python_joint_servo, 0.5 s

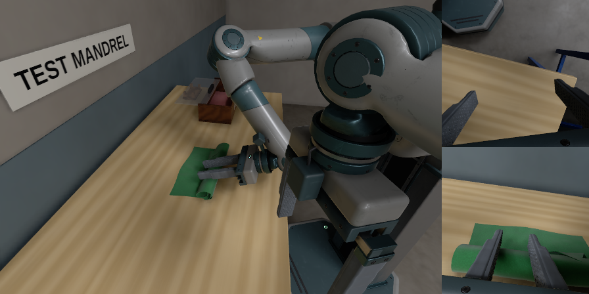R joints 95 -4 -135 119 -138 114 159, 589 -75 41, 85 -39 -35, -42 -91 0, 43. L joints 98 59 -79 120 -78 103 -117, 497 316 210, 0 0 -100, 0 100 0, 128. Torso joints 695. Base. Camera 654 478 519, -17 -80 -58, -98 20 0
right.servo_j([1.658, -0.075, -2.359, 2.072, -2.405, 1.981, 2.775])
right.gripper.move(0.043)
left.servo_j([1.705, 1.028, -1.387, 2.094, -1.360, 1.794, -2.047])
left.gripper.move(0.128)
torso.move(0.695)
base.move(0.000, 0.000, 0.000)

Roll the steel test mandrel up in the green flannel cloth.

right.servo_j([1.655, 0.014, -2.454, 1.900, -2.566, 1.799, 2.663])
right.gripper.move(0.040)
left.servo_j([1.701, 1.030, -1.389, 2.094, -1.363, 1.791, -2.049])
torso.move(0.697)
